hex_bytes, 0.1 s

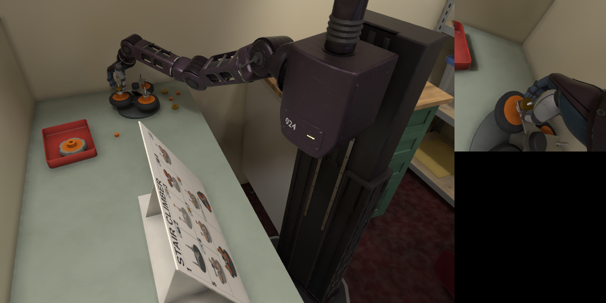R -395 642 1115, 1 100 -1, -87 1 49, 23, tips 12 22 105, 20 57 105, 5 57 105, -8 33 53, -18 33 48. Base. Camera 746, 2 65 76, 100 -2 0

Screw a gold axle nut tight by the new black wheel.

8008088047FF802636EB18048167F4800800800800800800800800800800800800800800800
